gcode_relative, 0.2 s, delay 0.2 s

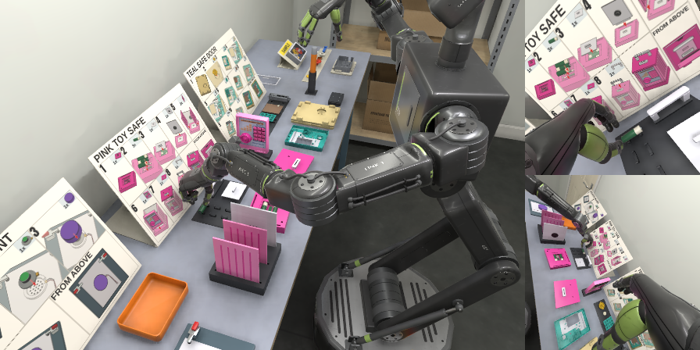R 301 -306 383, 0 1 -100, 92 39 1, 96, tips 15 -12 123, 21 106 124, 4 106 125, -13 107 122, -28 104 102. L 641 78 60, 0 0 -100, -96 26 0, 21, tips 15 -28 125, 24 -65 126, 7 -65 125, -10 -40 66, -21 -39 59. Base. Camera 396 938 880, 5 -77 -64, -100 -7 -1

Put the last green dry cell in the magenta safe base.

T1 G91 G1 X0.2 Y-0.3 Z-0.1
T2 G91 G1 X-1.8 Y-7.2 Z-15.8 A0.5 B0.1 C0.0 S21.3
